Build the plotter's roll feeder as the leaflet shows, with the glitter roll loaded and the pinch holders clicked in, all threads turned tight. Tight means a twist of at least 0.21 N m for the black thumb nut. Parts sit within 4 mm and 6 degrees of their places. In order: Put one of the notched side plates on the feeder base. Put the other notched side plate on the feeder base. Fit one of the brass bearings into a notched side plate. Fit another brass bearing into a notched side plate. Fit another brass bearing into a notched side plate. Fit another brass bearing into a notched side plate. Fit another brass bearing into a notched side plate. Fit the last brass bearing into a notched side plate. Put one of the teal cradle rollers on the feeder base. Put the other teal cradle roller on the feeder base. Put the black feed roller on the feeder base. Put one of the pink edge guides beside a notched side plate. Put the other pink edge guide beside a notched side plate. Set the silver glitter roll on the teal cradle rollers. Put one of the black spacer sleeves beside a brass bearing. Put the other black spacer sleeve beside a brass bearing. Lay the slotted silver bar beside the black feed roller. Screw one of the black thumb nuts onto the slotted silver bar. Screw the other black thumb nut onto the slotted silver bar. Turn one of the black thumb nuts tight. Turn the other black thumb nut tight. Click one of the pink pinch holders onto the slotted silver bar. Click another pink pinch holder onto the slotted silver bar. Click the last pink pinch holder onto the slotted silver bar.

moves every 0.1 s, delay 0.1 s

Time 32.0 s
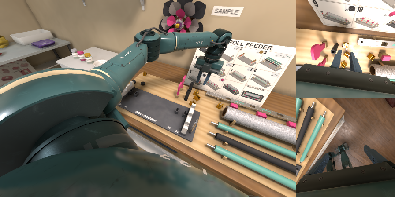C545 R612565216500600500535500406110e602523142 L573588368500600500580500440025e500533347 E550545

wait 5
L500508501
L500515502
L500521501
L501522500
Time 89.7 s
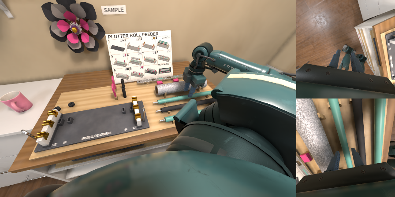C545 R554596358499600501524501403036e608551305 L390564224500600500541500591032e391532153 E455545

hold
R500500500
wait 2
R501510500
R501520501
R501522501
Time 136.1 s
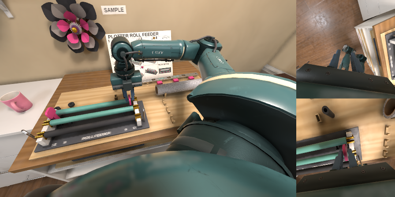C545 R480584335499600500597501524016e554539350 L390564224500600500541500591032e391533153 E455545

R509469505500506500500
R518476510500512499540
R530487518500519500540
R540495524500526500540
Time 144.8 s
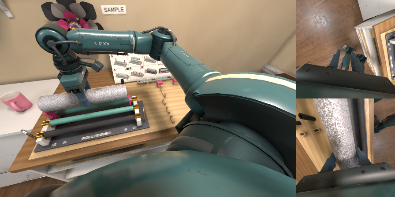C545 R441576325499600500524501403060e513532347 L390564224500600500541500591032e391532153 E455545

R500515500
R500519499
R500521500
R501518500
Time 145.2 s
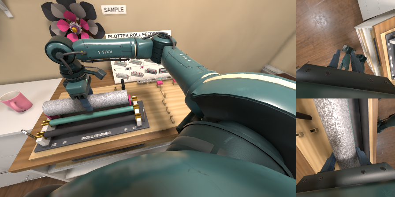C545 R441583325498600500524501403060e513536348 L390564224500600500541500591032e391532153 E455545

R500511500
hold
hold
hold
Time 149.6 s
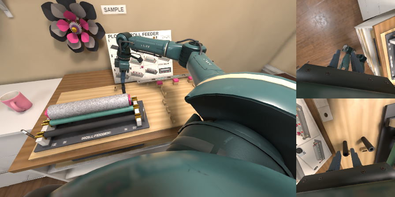C545 R462592380479598495525501403030e542543352 L390563224500600500541500591032e391532153 E455545

hold
hold
R500500500500500500470
hold
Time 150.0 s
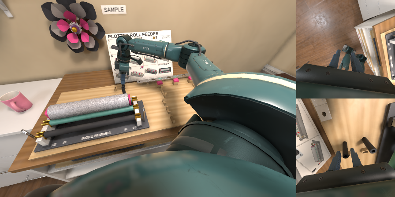C545 R462594380479598495525501403030e542544352 L390563224500600500541500591032e391532153 E455545

hold
hold
hold
hold
R500493500
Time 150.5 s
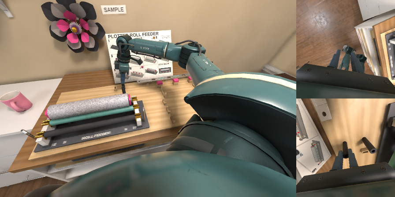C545 R462594380479598495525501403017e542544352 L390563224500600500541500591032e391532153 E455545

R500485500
R500473500
R500463499
R497457495
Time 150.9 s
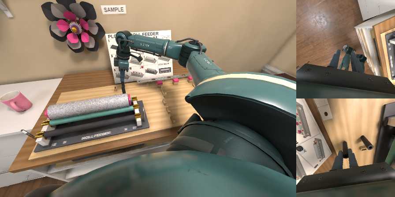C545 R462588380479598495525501403017e542542352 L390563224500600500541500591032e391532153 E455545

R492455490
R483457479
R475461468
R467472458
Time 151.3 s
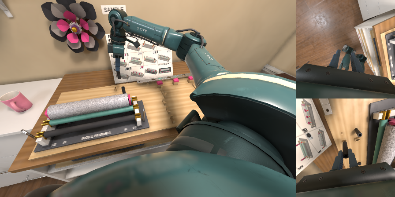C545 R458569375478598495525501403017e538535352 L390563224500600500541500591032e391532153 E455545

R463484452
R461494450e469491496
R460498449499500500500
R460500449
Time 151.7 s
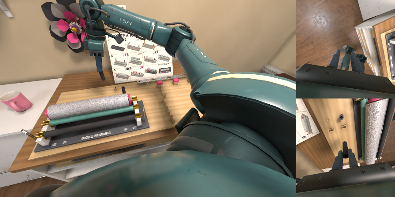C545 R444561356479598496525501403017e527530351 L390563224500600500541500591032e391532153 E455545

R460500450
R461500450
R461500449
R461500449
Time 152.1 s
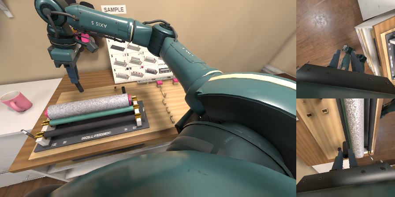C545 R427561334479598495525500403017e510528346 L390563224500600500541500591032e391532153 E455545

R460500449500501500500
R460500449
R462500451
R466500456
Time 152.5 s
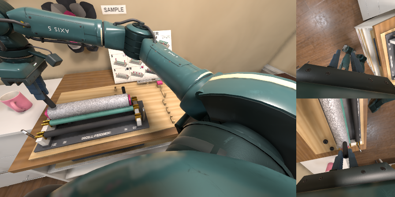C545 R410561312480598495524500403017e491526335 L390563224500600500541500591032e391532153 E455545

R470501461
R478505472
R487510483
R495508493
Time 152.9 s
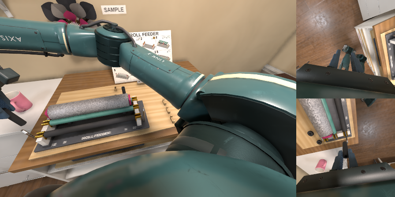C545 R397563295480598495524500403017e477526321 L390564224500600500541500591032e391532153 E455545

hold
R500500500
hold
hold
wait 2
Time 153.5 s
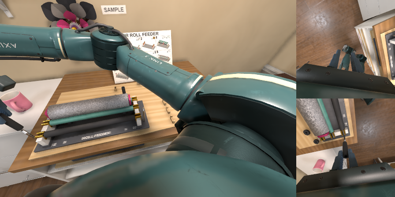C545 R396564294479598495524500403017e477526321 L390563224500600500541500591032e391532153 E455545

R499503500
R498506500500500501500
R499508500
R500509500
R500512500
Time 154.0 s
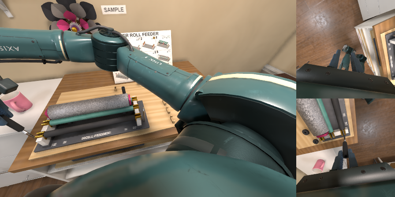C545 R396566294479598495524501403017e477527321 L390564224500600500541500591032e391532153 E455545

R500517500
R500521500
R500524500
R500528500
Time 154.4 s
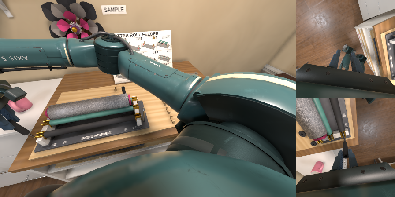C545 R396574294479598495524500403017e477532322 L390563224500600500541500591032e391532153 E455545

R500529500
R501529500
R501527500
R500520500
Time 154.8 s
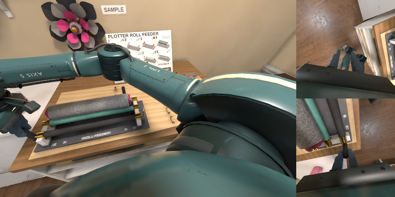C545 R396585294479598495524500403017e478537323 L390563224500600500541500591032e391532153 E455545

R500513500
R500506500
hold
hold
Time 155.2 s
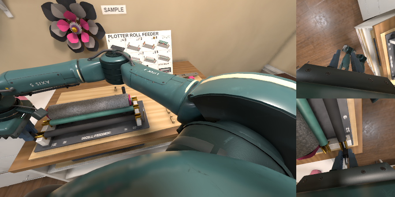C545 R395591294478597495524501403017e478540323 L390563224500600500541500591032e391532153 E455545

hold
hold
R500502500500500500510
R500502500500500500509
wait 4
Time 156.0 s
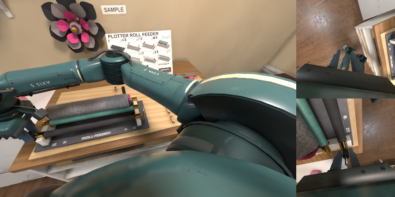C545 R396592294478598495524501403026e478540323 L390564224500600500541500591032e391532153 E455545

hold
hold
R500494500
R500486500
R501474501
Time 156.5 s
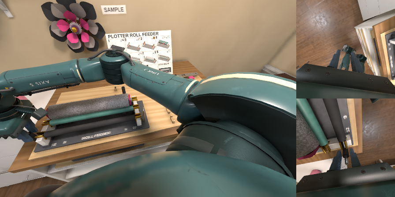C545 R396590294478597495524501403026e478540323 L390563224500600500541500591032e391532153 E455545

R503465502
R509462509500500499500
R517465517501500498500
R528475527501500497500
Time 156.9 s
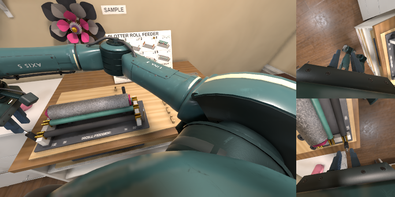C545 R398576296479598496524501403026e479533325 L390564224500600500541500591032e391532153 E455545

R536486534500500497504
R542495541501501496500
R545499544501500496500
R546500544501500496500
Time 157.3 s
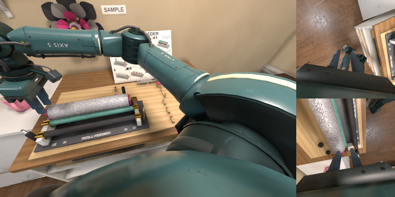C545 R414570311483599497523501403030e491529335 L390563224500600500541500591032e391532153 E455545

R547501544501500495500
R546501544501500495500
R545501544501500495500
R546501544501501495500
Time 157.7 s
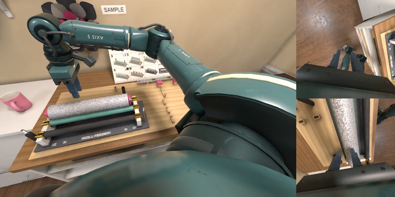C545 R433570330489599499523501403030e510530346 L390564224500600500541500591032e391532153 E455545

R546503543501501495500
R546510543500500496500
R545518543501500496500
R540527539501500496500e535507503
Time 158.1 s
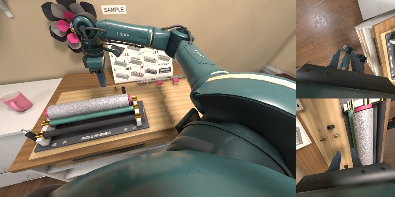C545 R455574351496600500523501403030e532533351 L390563224500600500541500591032e391532153 E455545

R534531533501500496500e529508501
R524525523
R514516514
R506507506500500499500
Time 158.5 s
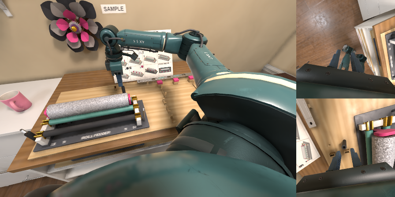C545 R466583361499600500523501403030e540535352 L390563224500600500541500591032e391532153 E455545

hold
hold
R500500500
hold
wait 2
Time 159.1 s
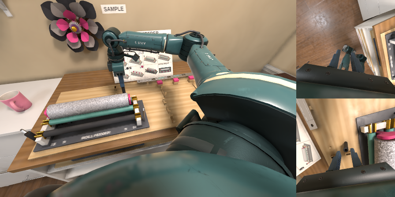C545 R467584362500600500523500403030e541536352 L390563224500600500541500591032e391532153 E455545

R500510500
R500520499501500501500
R500522499
R500517500
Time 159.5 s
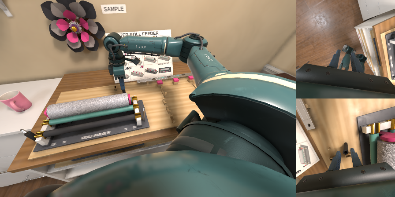C545 R467590362499600501523501403030e542537352 L390563224500600500541500591032e391532153 E455545

R500510500
hold
hold
R500500500500500500470
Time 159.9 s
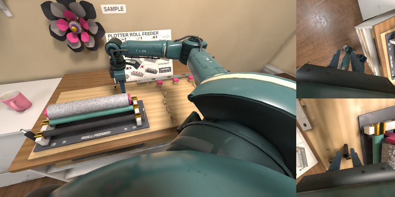C545 R466593362499600501523501403030e542539352 L390563224500600500541500591032e391532153 E455545

hold
hold
hold
hold
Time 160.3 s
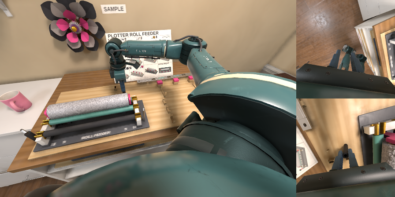C545 R466593362499600501523501403017e542539352 L390563224500600500541500591032e391532153 E455545

hold
R500494500
R500486500
R500475500
R501465499
R504459494
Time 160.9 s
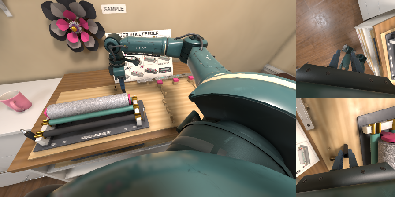C545 R467586362499600501523501403017e542536352 L390563224500600500541500591032e391532153 E455545

R508457487
R516459476
R523464465499500499500
R530474456e524489496
